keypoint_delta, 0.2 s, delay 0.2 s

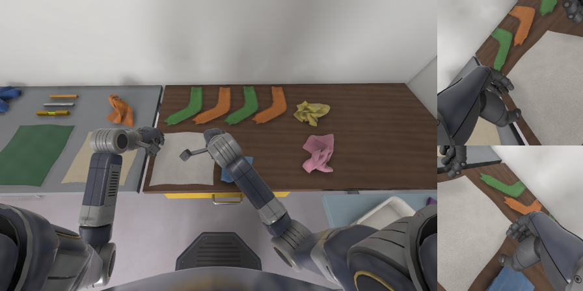R -28 583 353, -1 100 7, -23 -7 97, 40, tips 15 19 125, 21 74 125, 4 75 125, -12 75 121, -27 77 109. L -239 595 366, 0 100 0, -26 0 -97, 40, tips 15 -19 124, 21 -74 125, 4 -74 125, -13 -75 121, -27 -77 109. Base. Head 0 57. Camera 1469, 0 84 54, 100 0 0

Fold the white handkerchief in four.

R489517518504497483498503491t500500500m500500500r500499500l500500500 L500510500499499495501500504t500500500i500500500m500501500r500500500l500500500 B500500500
